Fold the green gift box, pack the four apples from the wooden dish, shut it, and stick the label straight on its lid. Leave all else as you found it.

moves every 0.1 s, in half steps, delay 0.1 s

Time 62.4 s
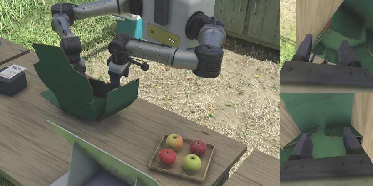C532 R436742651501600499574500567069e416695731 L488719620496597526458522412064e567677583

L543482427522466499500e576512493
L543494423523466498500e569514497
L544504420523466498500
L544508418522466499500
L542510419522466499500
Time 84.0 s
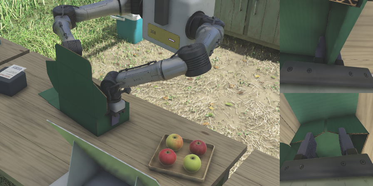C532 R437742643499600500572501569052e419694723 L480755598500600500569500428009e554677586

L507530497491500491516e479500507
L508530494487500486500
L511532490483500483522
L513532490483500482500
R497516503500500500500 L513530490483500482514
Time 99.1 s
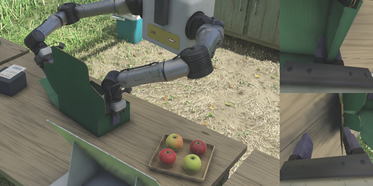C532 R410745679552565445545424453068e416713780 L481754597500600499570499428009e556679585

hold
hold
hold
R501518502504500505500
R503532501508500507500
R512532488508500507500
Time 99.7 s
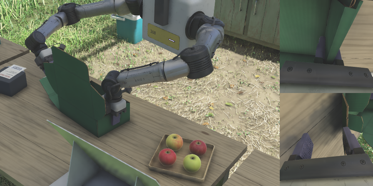C532 R410747680552567446546425452068e416713781 L481754597500600499570499428009e556679585

R520516473
R529496453499500498500
R533478443495500494500
R539470431490500492500e496506453
R541470428489500490500e497504451
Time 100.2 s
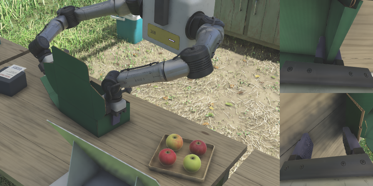C532 R416750671551568447547427451068e415716774 L481754597500600499570499428009e556679585

R548480427492500493500
R551486425496500495500
R556490430
R555486439
R546480452504502505500
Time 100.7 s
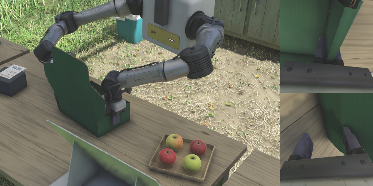C532 R428744653555562444543421455068e415717760 L481754597500600499570499428009e556678585

R538474463509502509500
R531476468516500515500e493458452
R533484467523500520500
R531492468528500527500
R529500471530500530500
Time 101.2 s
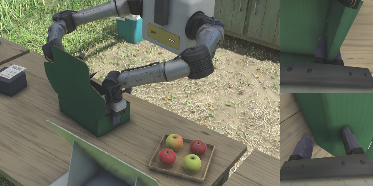C532 R437739642548572450550431447067e414710747 L481754597499600499570500428009e557679585

R521508479531500530500
R516512486531500528500
R509516491531500528500
R506520495531500530496
R504524498531500530500e519464445
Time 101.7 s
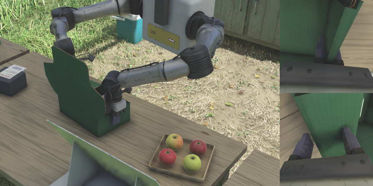C532 R443740637527592472563461433068e416699731 L481754597500600499570499428009e556679585

R501524502528500527500
R499516503519500518500
R499508503
hold
hold
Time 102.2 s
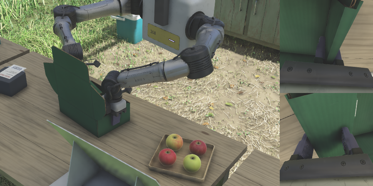C532 R443744637510599490568486428064e420694721 L481754597500600499570499428009e556679585

hold
hold
R499524503512500512493
R496548506524500522484
R494554507525500526500
R490544511524500522472
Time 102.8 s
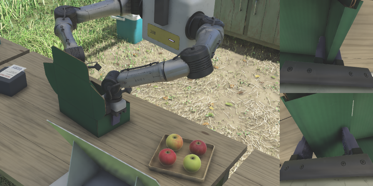C532 R443749637503600497569496428064e422694717 L481754597500600499570499428009e556679585

R486526517520500519500
R484512518518500516473
R489504514511500510500
R492502512504500505490
R494504511504500505490
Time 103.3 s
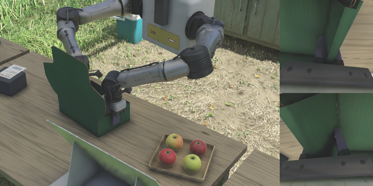C532 R439754640489599512568516429034e424694713 L481754597500600499570499428009e556679585

R495504509507502506490
R496504506507502506490
R496504506506500504490
R497506503507500506490
R499506503507500506490
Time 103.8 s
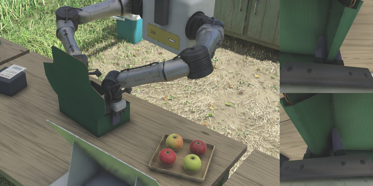C532 R438754641489599511568515429024e424694714 L481754597500600499570499428009e556679585

R501506502507502506490
R501506502506502504490
R503506501506500504490
R504506500506500504491
R504506500504500505491
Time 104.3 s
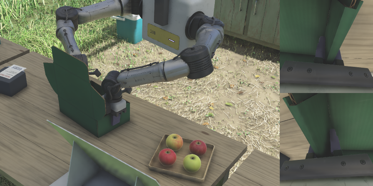C532 R438754642488599512568516429018e424694714 L481754597500600499570499428009e556679585

R504506500503500503491
hold
R504506500503502503492
R506504499498502496492
R505504497488502488500e490504520
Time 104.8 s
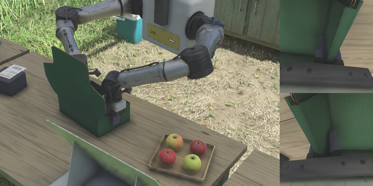C532 R438754642490599511569515429016e423694715 L481754597500600499570499428009e556679585

R505502497483500483500
R504500500483500483500
R501500502490502492497
hold
hold
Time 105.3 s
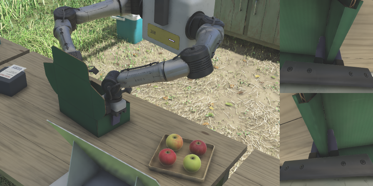C532 R438754641502600498569497428010e420696721 L481754597500600499569499428009e556678585

R502500499497500497500
R500500500497500499511
R499498503504502505500
R498498505513502514518
R494498507519502518500
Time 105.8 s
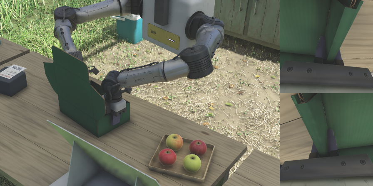C532 R438754642500600500569500428009e421696720 L481754597500600499569499428009e556679585

R493504508520500519520
R494504505520500519500
R497504503517500517500
R499508503512500512500
R500512504508500507500
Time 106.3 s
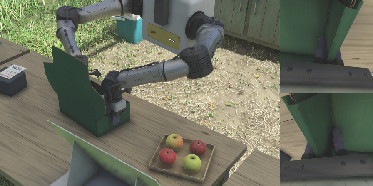C532 R437754643485598516567522429030e424693713 L481754597500600499569499428009e556679585

R498512505505500506500
R496510506507500506500
R496510506507500506500
R497510508507500506500
R495510509507500506500
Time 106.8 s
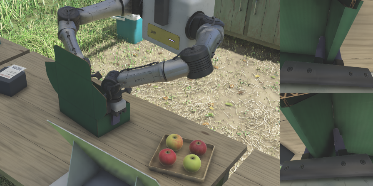C532 R437755643479596521566530431030e426692711 L481754597500600499569499428009e556679585

R493510510507500506500
R492510512507502506500
R492512512507502506500
R492518512
R492524512e502506495
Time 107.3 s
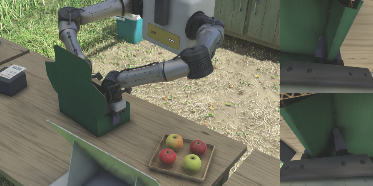C532 R436755643476594525565534432031e427692709 L481754597500600499569500428009e556679585

R492532512 Le498498501
R492534512
R492534512
hold
hold
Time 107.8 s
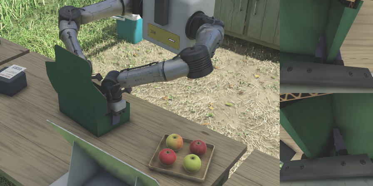C532 R436756643476594525565535432031e427691708 L481754597500600499569499428009e556678585

R499514507495500494500
R503500503486500484506 L503502501499500498527
R504492500478500477500
R503492501473502475500
R506492495473500475500
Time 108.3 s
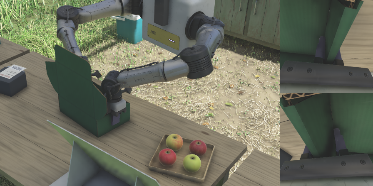C532 R437755643487598514568520429036e424692713 L481754597500600499569499428009e556678585

R509486491476500476500
R507458492484500485500
R501426497 L499494498500500500523
R498400501499500498500 L497466499
R492394510 L499432498
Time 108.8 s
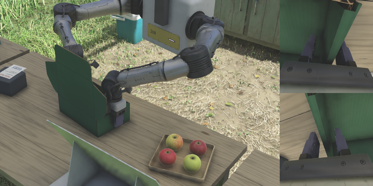C532 R438744642500600500569500427036e420691721 L481754597501600499569499428049e556678585

R478402532e486442537 L503406497
R463422557 L513400494500502500532
R446444578 L541422483502508499500e551460496
R442460584 L570454470502512499500
R448472579 L590486456499512498500
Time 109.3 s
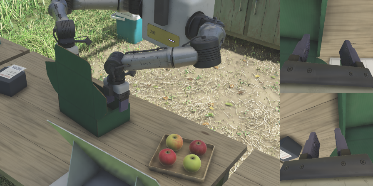C532 R429723655500600500569500427036e416680733 L486732595500600499567499426072e563669585

R456478567 L595504449499512498500
R465482549 L596514446500512500500
R476486533 L594518445500512500500e598520497
R490494516 L593520444499512498500e589514503
L595518443499512498500
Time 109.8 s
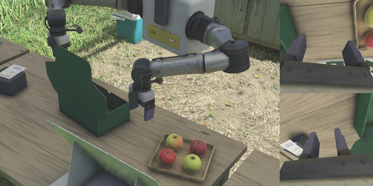C532 R420718668500600500569500427036e412678749 L510734582500600499558499419082e588671582

L593518444502512499500
L592518446500512500500
L581516451500510500500
L569514459499508498500
L550510470499506498500
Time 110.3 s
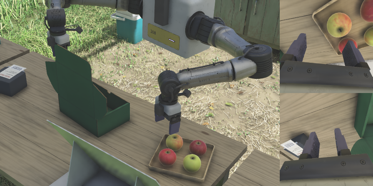C532 R420718668500600500569500427036e412678749 L533738568500600499550499413082e610678585

L535506480500504500500
L517502490500502500500
hold
hold
hold
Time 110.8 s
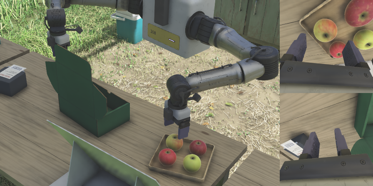C532 R420718668500600500569500427036e412678749 L539739565501600499547499412082e616680587

L500520500
L500542500e489502496
L500562500
L498566501500500500496
L501558502
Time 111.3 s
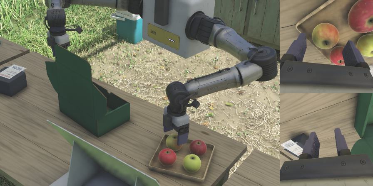C532 R420718668500600500569500427036e412678749 L539748565501600499548499412082e615681587

L501540502
L500520500
L500508500500500500496
hold
L500500500500500500496
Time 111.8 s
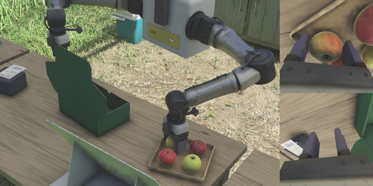C532 R420718668500600500569500427036e412678749 L539756565501600499548499412074e613683586

hold
L500500500500500500496
hold
L500500500500500500496
hold
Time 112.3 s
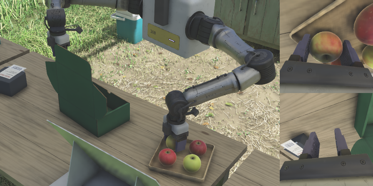C532 R420718668500600500569500427036e412678749 L539756565501600499548499412064e613683586

L500500500500500500496
hold
L500494500500500500496
L500468500500498500500
L498436501500494500500
R500500500 L493410503500492500500
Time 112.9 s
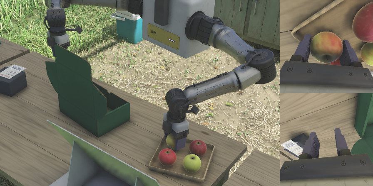C532 R420718668500600500569500427036e412678749 L539752565501600499548499412063e614683586

L483400510500490500500e499470503
L457410522500488500500e476462496
L432432534500488500500e446460488
L412464543500490500500e426468484
L401486548500490500500e411470484
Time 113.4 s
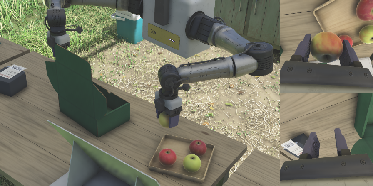C532 R420718668500600500569500427036e412678749 L529731570501600499557499418062e610675586

L400500551500490500500e401476486
L400502551500490500500e401480491
L399502549501490502500e399484496
L400500551501490502500e402484502
L400500551501490502500
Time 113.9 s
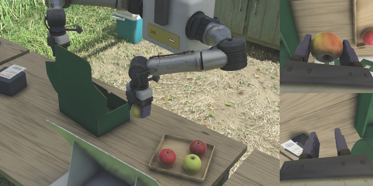C532 R420718668500600500569500427036e412678749 L503731583501600499564499423062e585669583

L401500553500492500500
L404502555500494500500
L406502559498494501500e403494523
L408504563e405494529
L409504566e405498533
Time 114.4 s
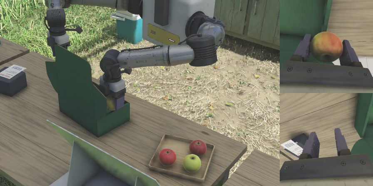C532 R420718668500600500569500427036e412678749 L478731597501600499569498428062e559668586

L412506567e409504536
L413506569e409504542
L413506569e412506548
L415504568e415510550
L428504558e429512546
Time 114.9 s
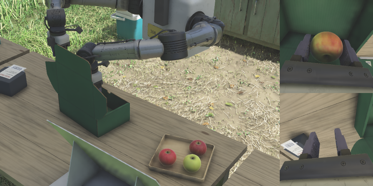C532 R420718668500600500569500427036e412678749 L456733615501600499569498428062e535668597

L444504546e445510539
L467502524501500502500e471506522
hold
hold
hold
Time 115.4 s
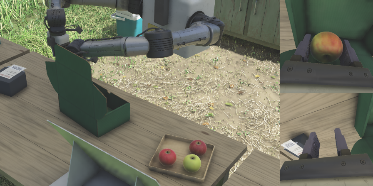C532 R420718668500600500569500427036e412678749 L446733623501600499569499428062e523670605

hold
hold
L502498499
hold
hold
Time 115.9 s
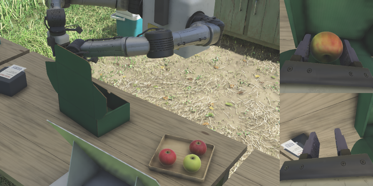C532 R420718668500600500569500427036e412678749 L446733623501600499569499428062e523670604

hold
L499528498500500500490
L499558498
L502584499
L500584500e492540502
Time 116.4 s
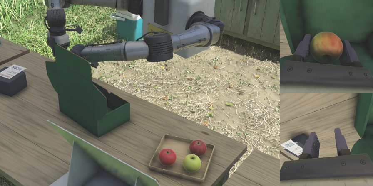C532 R420718668500600500569500427036e412678749 L446741622501600499569499428062e523674604

L500574500
L500556500
L500536500
L500524500500500500515
hold
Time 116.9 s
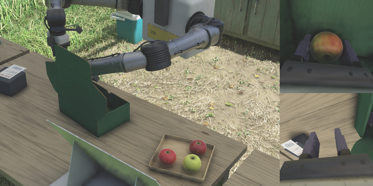C532 R420718668500600500569500427036e412678749 L446756622501600499569499428062e521683605

L500506500
hold
hold
hold
L500494500
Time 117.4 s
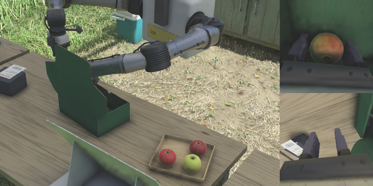C532 R420718668500600500569500427036e412678749 L446757622501600499569499428077e521684605

L501464502
L503432501500500500505
L512408492e522442490
L526406484
L549426462500502500500
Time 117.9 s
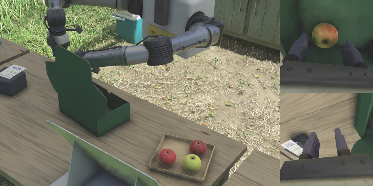C532 R420718669500600500569500427036e412678749 L447743622500600499569499428081e523677603

L570458446500506500500
L583482433500508500500e583482451
L585494432501508497500e585484456
L585498432501508497500
L585500432500508500500
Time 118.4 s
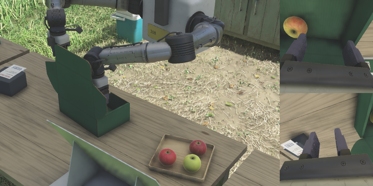C532 R420718668500600500569500427036e412678749 L466735607501600499565499424082e541669593

L584500428500506500500
L583502426500506500500
L580504425499508498500e585504478
L579504424499508498500e580506483
L577506424500506500500e577508486
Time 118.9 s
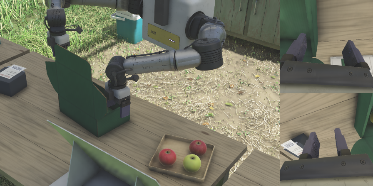C532 R420718668500600500569500427036e412678749 L487735588501600499560499420082e564670584

L577508423500506500500e575512490
L576508421500508500500e572512493
L576508421499508498500e569514497
L576508421500506500500e565514498
L576508421500506500500e560514501
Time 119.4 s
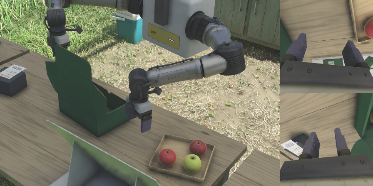C532 R420718668500600500569500427036e412678749 L507737568501600499554499416082e584673582

L578508420500506500500
L575508423499506498500
L567508431499506498500
L555506443500506500500
L542504456500504500500
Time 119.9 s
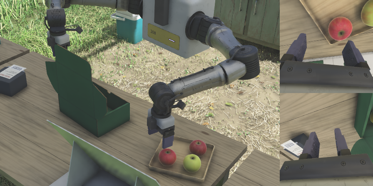C532 R420718668500600500569500427036e412678749 L525739549501600499550499413082e597677583

L529502471
L513502485
hold
hold
hold
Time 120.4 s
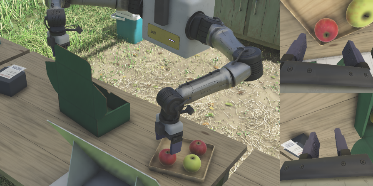C532 R420718668500600500569500427036e412678749 L530739544501600499549499413082e601679583

L500520500e498496501
L502542499e495508498
L504560498e495516498
L504566498500502500496
L502556499
